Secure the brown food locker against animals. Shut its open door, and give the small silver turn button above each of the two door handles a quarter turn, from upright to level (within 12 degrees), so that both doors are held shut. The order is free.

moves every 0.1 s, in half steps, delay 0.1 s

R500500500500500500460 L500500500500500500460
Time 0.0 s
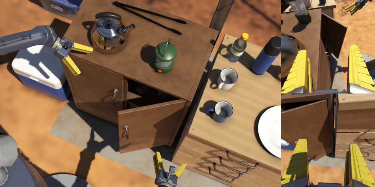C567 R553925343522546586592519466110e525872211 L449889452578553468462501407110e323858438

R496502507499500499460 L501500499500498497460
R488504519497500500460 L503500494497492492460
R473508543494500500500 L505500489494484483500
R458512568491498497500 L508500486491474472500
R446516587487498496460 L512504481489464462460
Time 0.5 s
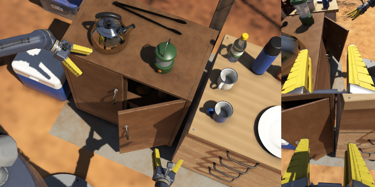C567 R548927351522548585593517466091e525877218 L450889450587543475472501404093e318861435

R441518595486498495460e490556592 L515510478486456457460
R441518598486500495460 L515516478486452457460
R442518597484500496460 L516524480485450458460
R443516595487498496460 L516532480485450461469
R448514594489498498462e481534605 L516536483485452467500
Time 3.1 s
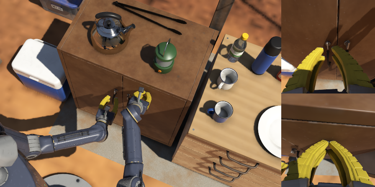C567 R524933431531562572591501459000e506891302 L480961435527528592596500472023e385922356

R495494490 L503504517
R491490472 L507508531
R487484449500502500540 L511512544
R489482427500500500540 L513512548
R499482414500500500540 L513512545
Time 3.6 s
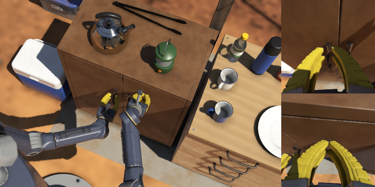C567 R522930423532562572591501459000e508894292 L482963442527527592596500472023e389920362

R511486403500500500540e524516407 L508510532
R522490400500500500540e527510402 L506506520500500500477
R528492403500500500540e530500404 L503504508
R531494409500500500540e530492407
R525494427500500500540e523492426
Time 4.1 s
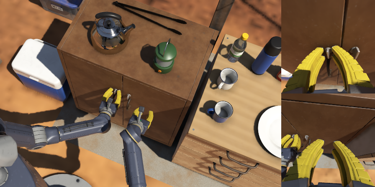C567 R526927399532562572591501459039e515896268 L484965448527527592596500472023e392919366

R517496450500500500540e515492449
R508498474500500500530e508494474
R502500489e504498490 L500500500
Re501500499
hold
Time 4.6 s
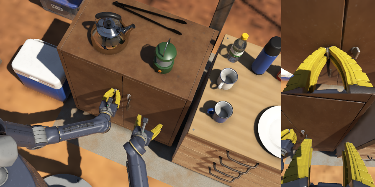C567 R529926389532561572591501459090e517895261 L484965448527527592596500472004e392919366

hold
hold
L501500501494494480500
L501500501487488458500
L501500501480480431500
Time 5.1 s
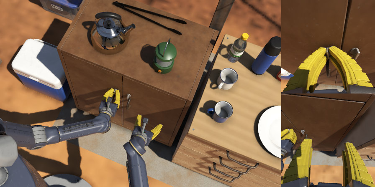C567 R529926389532561572591501459090e517895261 L484965448527528592596487476004e391919366

L501500501475472413500
L501500501472468402500
L501500501473468398500
L500500500473468398500
L501500501472470402500
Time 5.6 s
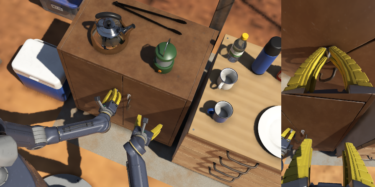C567 R529926389532561572591501459090e517895261 L484965448527527592555417508005e391919366

L501500501473474414500e502498507
L501500501481478433514
L501500501487486461500
hold
hold
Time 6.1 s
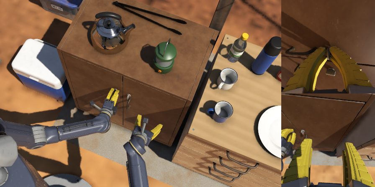C567 R529926389532561572591501459090e517895261 L484965448527528592508404527022e391919366

L500498500500498500500
hold
hold
hold
L497496492
L495494479503500503500
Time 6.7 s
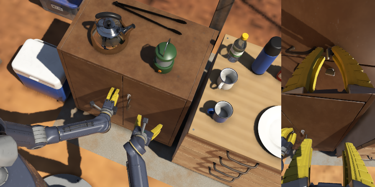C567 R529927389532561572591501459090e517895261 L484965448527528592508404527023e391919366

L496492461508506515500
L503488450515512533500
L513492454526520554500
L526494470535528571500
L533500482538532582500
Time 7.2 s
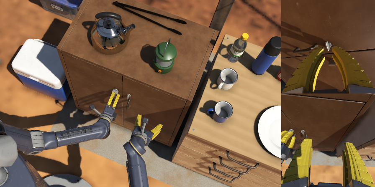C567 R529926389532561572591501459090e517895261 L485963438529523593538408511023e390920360

L536502488539532584500
L536504488538530582500
L536502490538530582500e513494512
L541502495538532582500e513494515
L541506506536530578500
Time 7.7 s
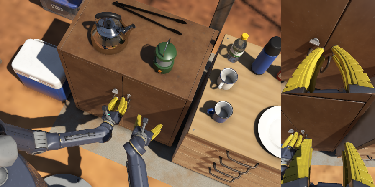C567 R529926389532561572591501459090e517895261 L494963435540517590587462468023e394919362

L540508519527522556500
L533508532515512531500
L521506530505506513500
L510504518499502504476
L503504508
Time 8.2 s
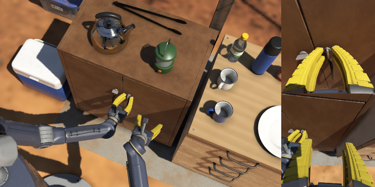C567 R529927389532561572591501459090e517895261 L503965440547517587588501453023e401916367

hold
L500500500
hold
hold
hold
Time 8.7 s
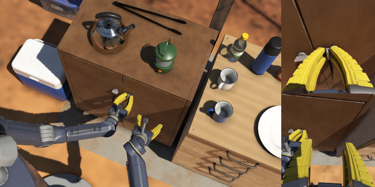C567 R529926389532561572591501459090e517895261 L503965441546518587588500453006e401916367

hold
hold
hold
L503500500510504518500
L503500500522510540500
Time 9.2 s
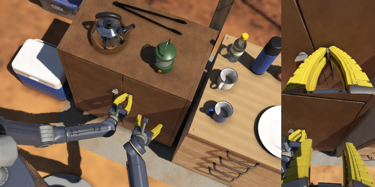C567 R529926389532561572591501459090e517895261 L502965441546518587588501453004e401916367

L503500500535514565500
L503500500544518582500
L503500500551520592500
L501500499552522596500
L501500499552522596500e501500493
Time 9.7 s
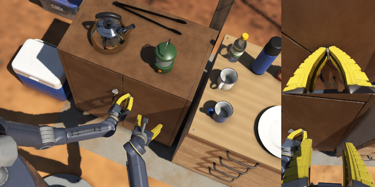C567 R529926389532561572591501459090e517895261 L503965441546518587559567455005e402916364

L503500500550520593500e501500493
L503500500542518581500e503500494
L503500500533514564515
L503500500520510538500
hold
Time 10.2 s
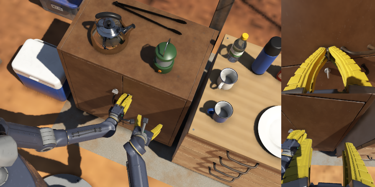C567 R529926389532561572591501459090e517895261 L503965441546518587494598483005e403916362

hold
hold
hold
hold
hold
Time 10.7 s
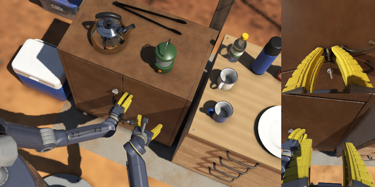C567 R529926389532561572591501459090e517895261 L503965441547518587491598485023e403916362

L494498492
L489496479500500500537
L479494455
L467490436
L449482419
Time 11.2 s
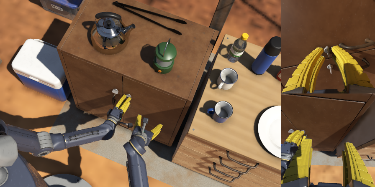C567 R529927389532561572591501459090e517895261 L499964433547518587491598484024e396919354

L438474414
L434470416
L438468425
L455476446
L471484464
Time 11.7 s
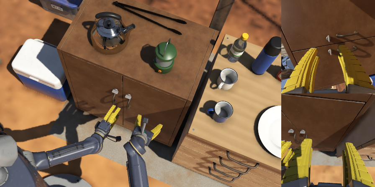C567 R529926389532561572591501459090e517895261 L484957413547519586490598484061e378923332

L488492483
L496498493
hold
hold
hold
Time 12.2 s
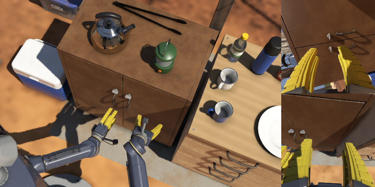C567 R529926389532561572591501459090e517895261 L482956411547518587491598484061e376923330

hold
hold
hold
hold
hold
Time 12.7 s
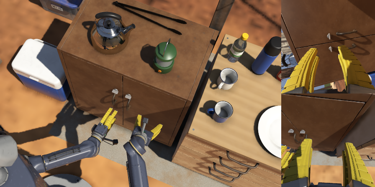C567 R529927389532561572591501459090e517895261 L482956411547518587491598485061e376923331

hold
hold
hold
hold
hold
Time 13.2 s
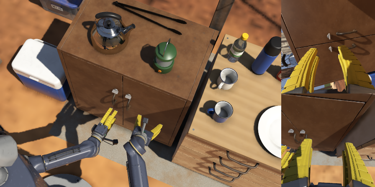C567 R529926389532561572591501459090e517895261 L482956411547518587491598485061e376923331

done
